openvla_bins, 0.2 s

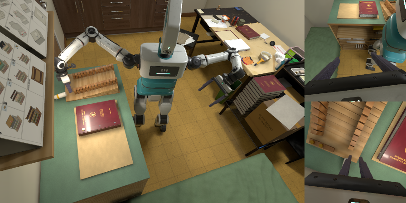R -628 -93 1275, -12 59 80, 55 71 -44, 30. L 376 -30 1187, -66 58 49, -41 -81 41, 128. Base. Camera 1151, 12 -58 -80

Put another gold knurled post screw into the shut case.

110 104 150 132 103 92 60 128 128 128 128 128 128 255 128 128 128
